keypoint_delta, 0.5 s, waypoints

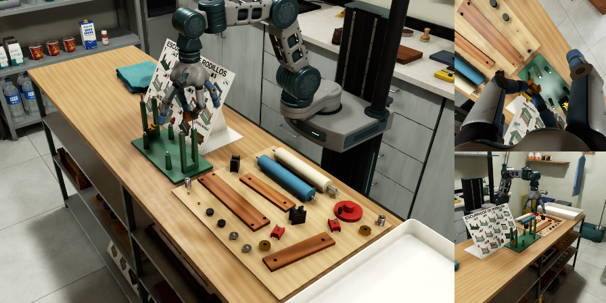R -111 639 1146, -3 100 -3, -61 1 79, 14, tips 0 -18 155, 98 0 155, 0 16 155, -97 0 156. Base. Camera 875, 0 56 83, 100 0 0

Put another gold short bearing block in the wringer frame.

R484536502499500519517500497t500514492i500500500m500479487r500500500 B500500500
